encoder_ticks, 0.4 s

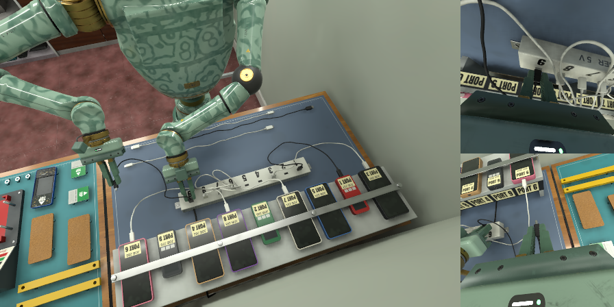R joints 92 74 -120 133 34 -67 -72, 443 -313 161, 71 -1 -70, -1 -100 1, 11. L joints 67 -12 -103 64 45 -86 122, 522 -114 60, 71 0 -71, 1 100 0, 15. Torso joints 389. Base. Camera 805 -52 832, -45 13 -88, 30 95 -1
3098,2890,677,3565,2430,1288,1226,11,2810,1916,875,2775,2563,1071,3434,15,389,0,0,2048

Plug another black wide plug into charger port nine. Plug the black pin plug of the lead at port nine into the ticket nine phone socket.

3100,2888,677,3561,2433,1291,1223,0,2801,1907,871,2739,2566,1106,3408,0,388,0,0,2048
